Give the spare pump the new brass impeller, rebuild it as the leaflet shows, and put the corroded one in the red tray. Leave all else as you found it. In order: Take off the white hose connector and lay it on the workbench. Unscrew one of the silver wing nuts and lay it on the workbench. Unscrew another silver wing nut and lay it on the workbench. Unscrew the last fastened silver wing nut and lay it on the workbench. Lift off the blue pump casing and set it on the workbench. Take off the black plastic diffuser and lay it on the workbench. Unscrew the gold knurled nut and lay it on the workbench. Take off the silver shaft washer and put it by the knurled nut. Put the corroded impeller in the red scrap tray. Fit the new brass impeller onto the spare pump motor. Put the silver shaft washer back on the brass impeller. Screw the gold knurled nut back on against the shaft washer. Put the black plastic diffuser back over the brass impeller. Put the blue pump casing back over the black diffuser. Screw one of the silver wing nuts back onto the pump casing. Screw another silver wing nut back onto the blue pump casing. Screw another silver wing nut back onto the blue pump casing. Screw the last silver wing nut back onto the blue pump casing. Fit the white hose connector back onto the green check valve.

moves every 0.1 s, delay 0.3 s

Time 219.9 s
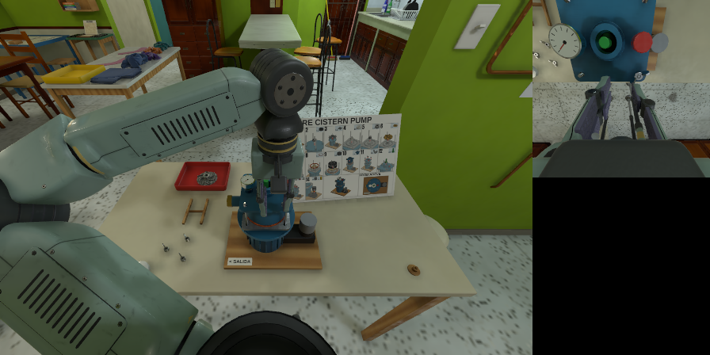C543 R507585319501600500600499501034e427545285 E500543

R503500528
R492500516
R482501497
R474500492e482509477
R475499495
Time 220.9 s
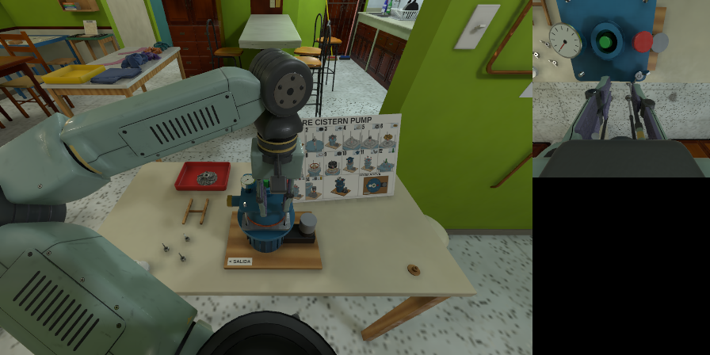C543 R507585319501600500600499501034e427544284 E500543

R503500530500497500495e509497512
R497500525500485499500e504495501
R493502512501474500487e497502497
R494506503501479500500e495508499
R497509500501491500500
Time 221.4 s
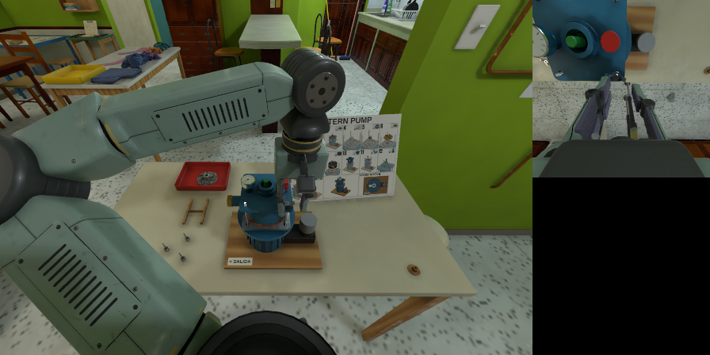C543 R514585325500600499600500506032e433540291 E500543

R499507500500497500500
R500502500500499500486
hold
R500500500
hold
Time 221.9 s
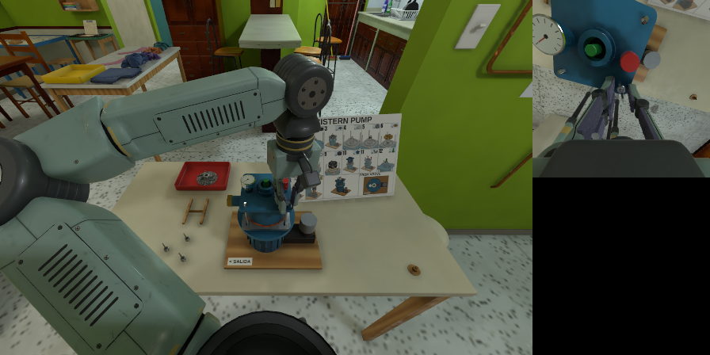C543 R512588326500600500595500530020e431542290 E500543

hold
hold
hold
hold
R499500500500512500500
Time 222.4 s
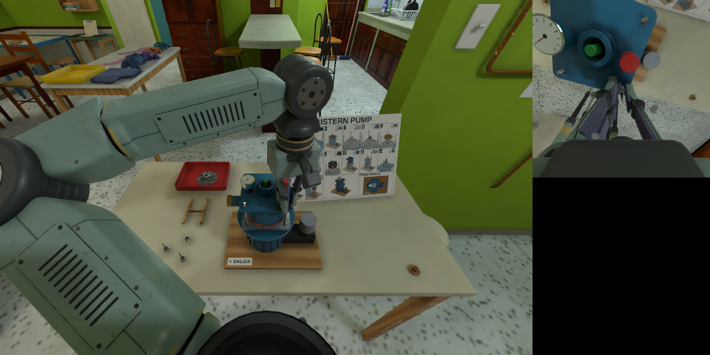C543 R512588326500600500595500530011e431542290 E500543

R499500500500523500500
R499500500500526500500
R500500500500525500500
R500500500500516500500
hold
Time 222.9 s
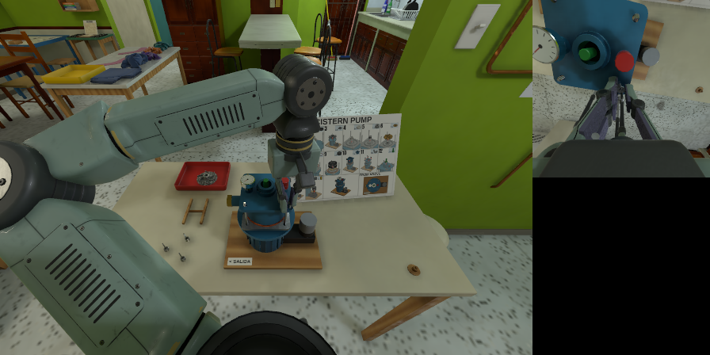C543 R512588326500600500600500510011e431547293 E500543

hold
R499500500500501500515
R499500500500501500512
hold
hold
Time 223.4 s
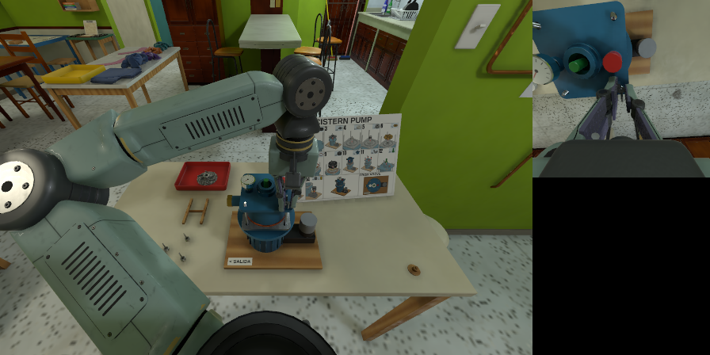C543 R512588326500600500600500491011e431550295 E500543

hold
hold
R500489500
R499476500500498500500
R494462500500487500500e504475488
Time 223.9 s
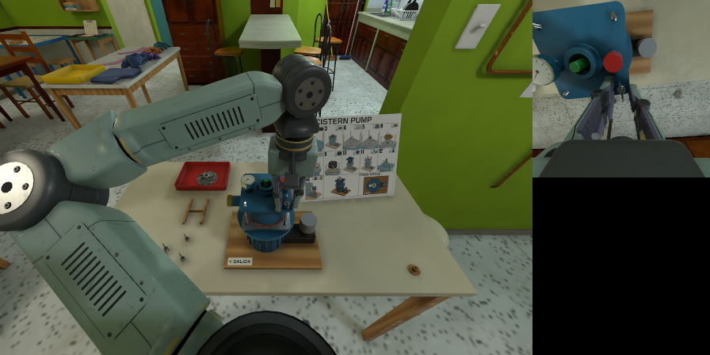C543 R512588326500600500600500490023e431550295 E500543

R486457501500474500500e501468476
R467468501500461500500e490475460
R450483501500452500500e482484447
R441495501500448500500e479496447
R439502501500447500500e480507454
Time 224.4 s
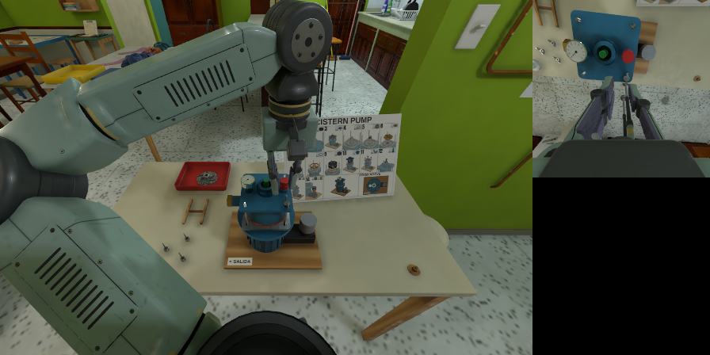C543 R505570326500600500596500526023e430539285 E500543

R439507502499446500500e482513460
R439511502499446501500e487509460
R441515501500448501500e491508462
R443519501500447501500e494506463
R444524501500446501500e497502465
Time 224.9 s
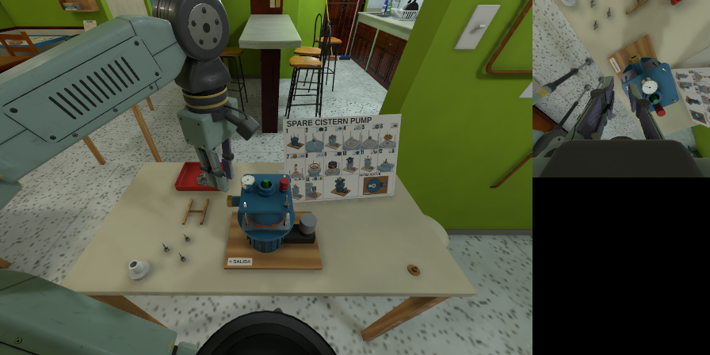C543 R472572327501600500530500596023e420541259 E500543

R447529501500447501500e500498469
R451536501500447501500
R456542501500447501500
R462548501500447501500e494517488
R468552501500446501500e492523492
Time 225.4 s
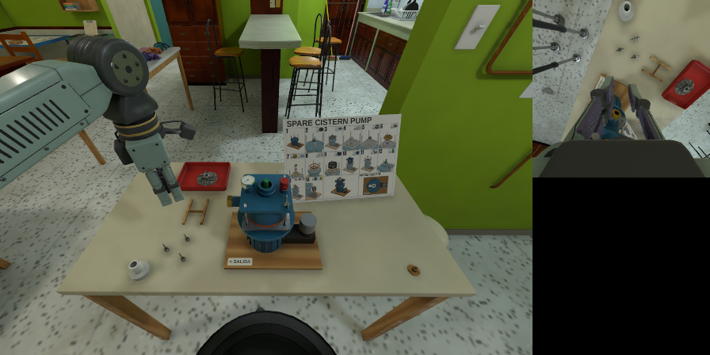C543 R443586327501600500435501576023e419543242 E500543

R476555501500447501500
R482557501500447501500
R488558501501448501500
R492558501501450501500
R497547501500460501500
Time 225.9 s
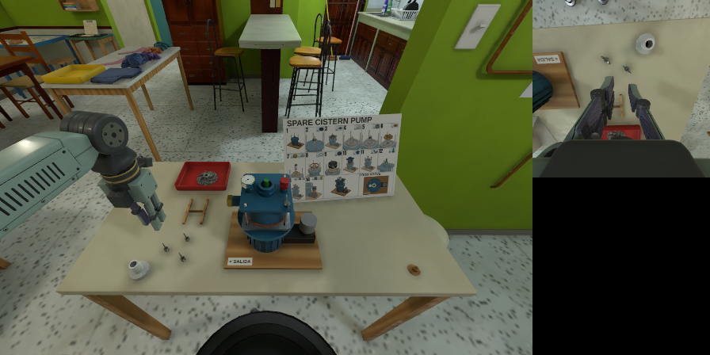C543 R426614327501600499401501485023e416551237 E500543

R500532501500472501500
R501516501501485501500
R500505500501496500500
hold
hold
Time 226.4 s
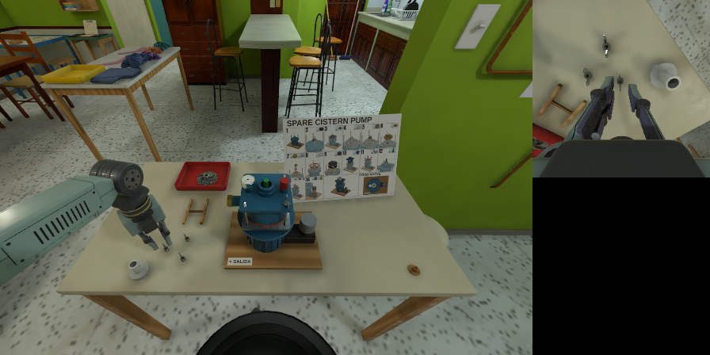C543 R424635327500600500430500428023e415555239 E500543

R501508500500501500500
R501516500
R501519500500501500500
R501518501
R501511500
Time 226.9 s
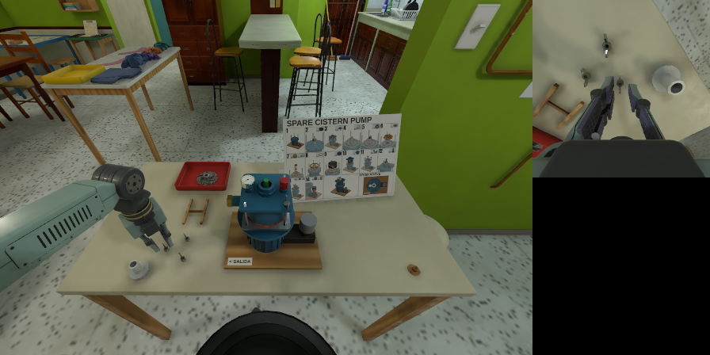C543 R424639327500600500430500429023e414557239 E500543

hold
hold
R500500500500500500483
hold
hold
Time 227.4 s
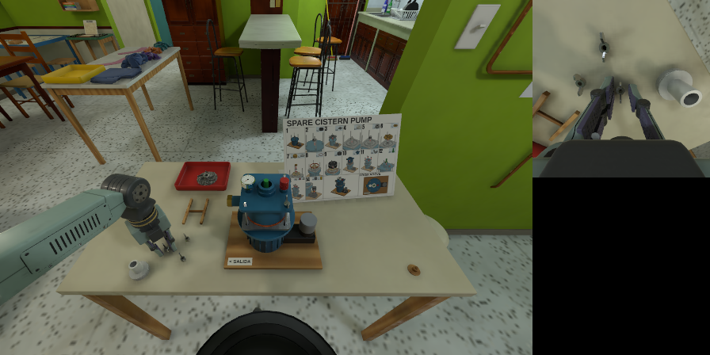C543 R424644327500600500429500429023e413559240 E500543

hold
hold
hold
hold
hold
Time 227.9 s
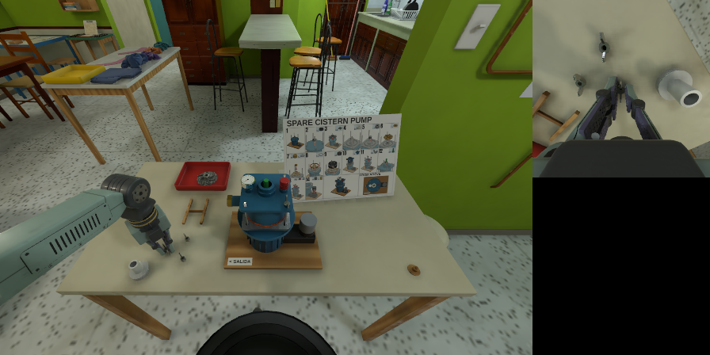C543 R424644327500600500429500429011e413559240 E500543

hold
hold
R500488500500501500500
R500474500500502500500
R502456501500504500500e505483495
R505443502500507500500
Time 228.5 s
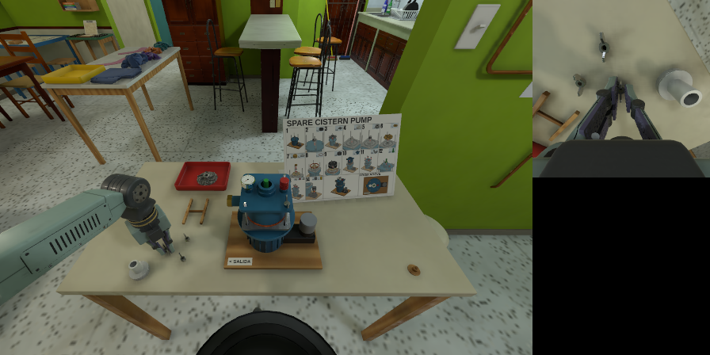C543 R424643327500600500429500430011e414558240 E500543

R510438503500508500500e504487498
R514437505499508500500e503490504
R520438508499508499500e506481511
R528439511499508499500e504485518
R536447512499508500500e502491525
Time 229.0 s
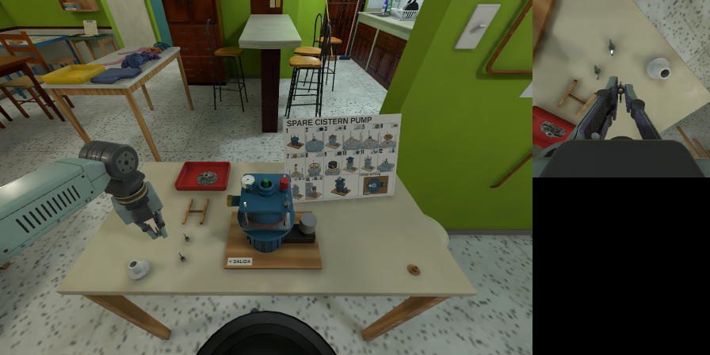C543 R427616328500600501422500437011e416550238 E500543

R542451515500508500500e504490531
R549459517500508500500e504494539
R554467519499508500500e506495545
R559474521499508500500e510494550
R560482521500508499500e514496551
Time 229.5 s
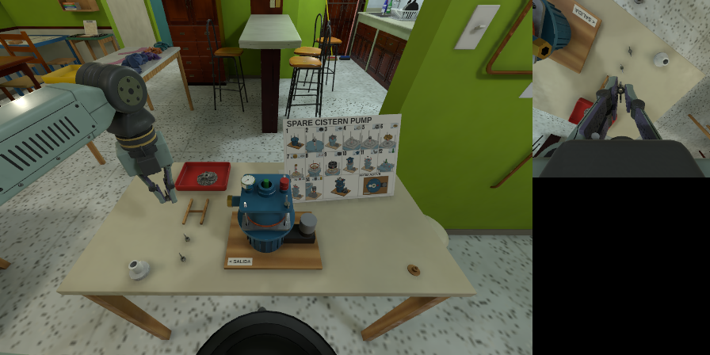C543 R445586334500600501414500450011e418543252 E500543

R562488522500508499500e518493549
R559495520500508500500e521490544
R544505515501506500500
R528513510501504499500
R513521505
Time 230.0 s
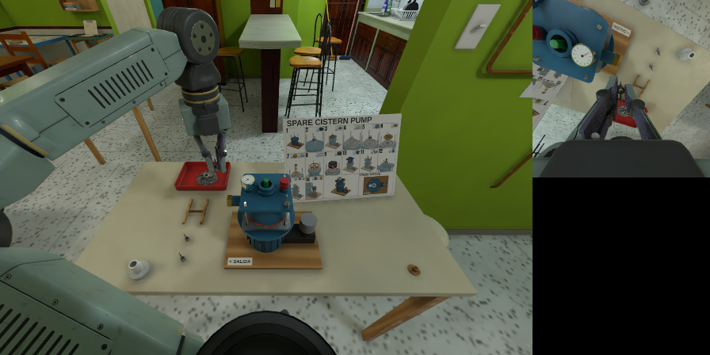C543 R477575346500600499407499464011e427539279 E500543

R504523501
R500515500
hold
hold
hold
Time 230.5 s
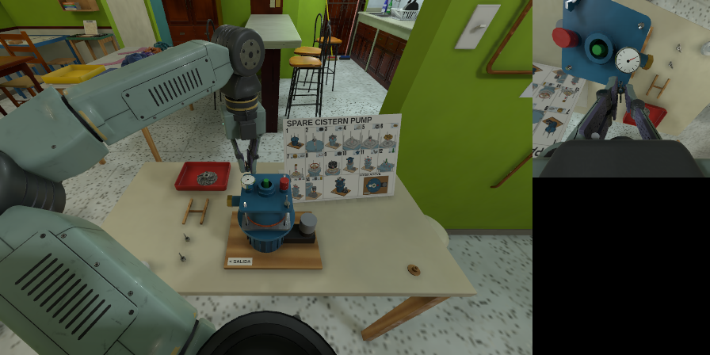C543 R488584349500600500405500468011e428541284 E500543

R500501500
R500503500
R500504500
R499504500
R499505500
R500505500
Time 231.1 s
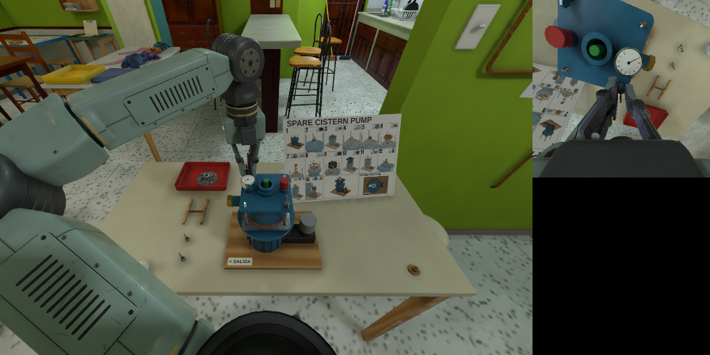C543 R488585350500600500405500468011e428542284 E500543

R500505500
R500505499
R500504499
R500500500
R500499500
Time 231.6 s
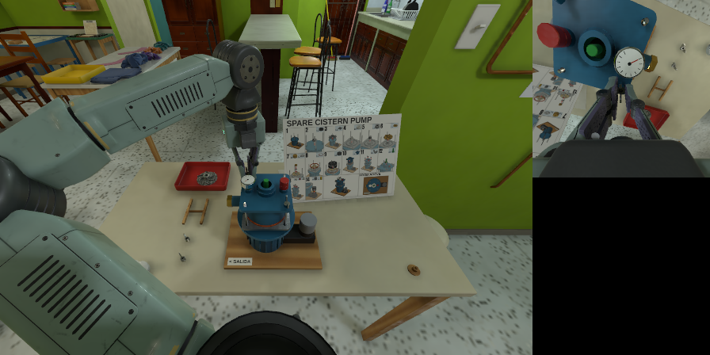C543 R488587350500600500405500468011e427543284 E500543

hold
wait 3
R499499499500517500500
R499499499500532500514
R499499499499524500509
R500498499500509500500
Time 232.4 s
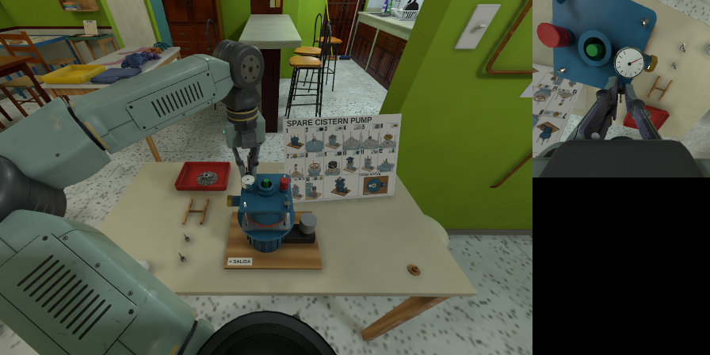C543 R488587350500600500404500471011e427544285 E500543

R500499499500502500500
R500499500500500500514
R500495501
R502491502
R505493508
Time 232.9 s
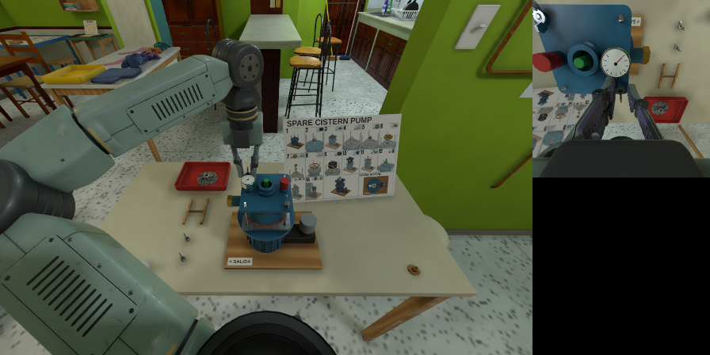C543 R488587350500600500400500499020e427546286 E500543

R510498515
R518500511
R522500505
R506499509
R486500516
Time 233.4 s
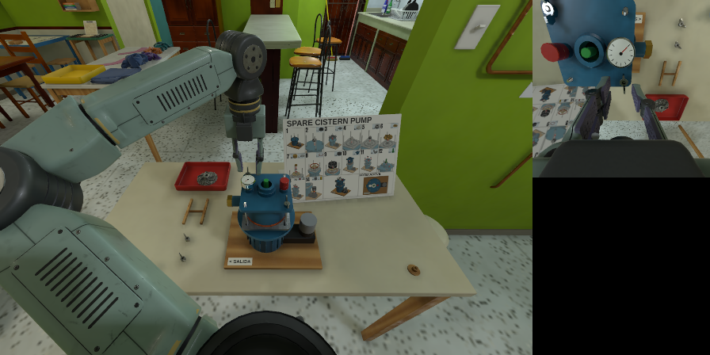C543 R491584354500600500400500499034e431544291 E500543

R474501513
R475500502
R486499484
R497500472
R508501483
